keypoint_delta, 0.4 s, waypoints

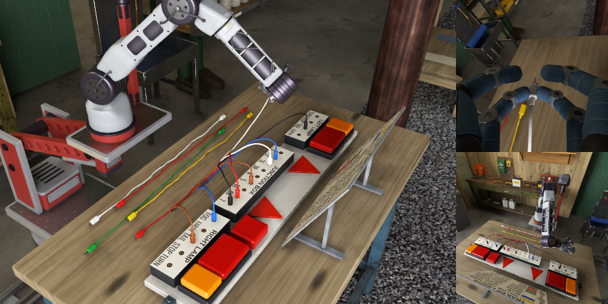R 168 819 1492, 0 47 88, 91 36 -19, 20, tips 18 -18 131, 18 18 131, -18 12 144, -18 -10 144. Base. Camera 1807, 1 60 80, 100 -1 0

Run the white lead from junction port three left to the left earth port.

R550437464488556460465565442t500500500i500500500m500482491r500518490 B500500500
